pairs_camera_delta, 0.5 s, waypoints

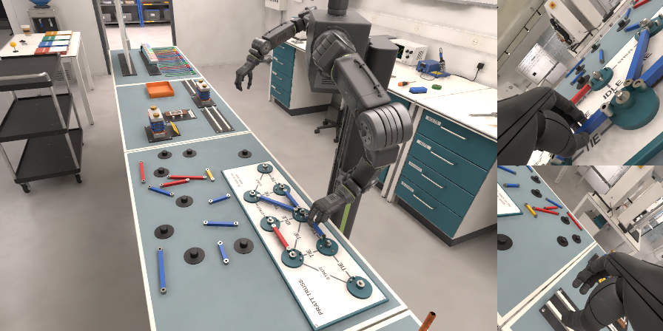R -20 -370 1487, -3 83 55, -83 29 -48, 31, tips 13 17 105, 20 61 106, 5 61 105, -9 34 55, -18 33 50. L 214 183 1002, -28 88 39, 89 8 45, 6, tips 11 -36 102, 18 -55 107, 3 -55 107, -8 -34 56, -18 -33 50. Base. Camera 737, 3 -83 -55

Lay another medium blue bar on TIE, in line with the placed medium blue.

R: position x=+0 y=+0 z=+0 grip=-1 thumb thumb_x=+0 thumb_y=-1 thumb_z=+0 index index_x=+0 index_y=+0 index_z=+0 middle middle_x=+0 middle_y=+0 middle_z=+0 ring ring_x=+0 ring_y=+0 ring_z=+0 little little_x=+0 little_y=+0 little_z=+0 | L: position x=+0 y=+7 z=+6 grip=+2 thumb thumb_x=+0 thumb_y=+1 thumb_z=+0 index index_x=+0 index_y=-2 index_z=+0 middle middle_x=+0 middle_y=-2 middle_z=+0 ring ring_x=+0 ring_y=+0 ring_z=+0 little little_x=+0 little_y=+0 little_z=+0 | base forward=+0 left=+0 turn_left=+0.0
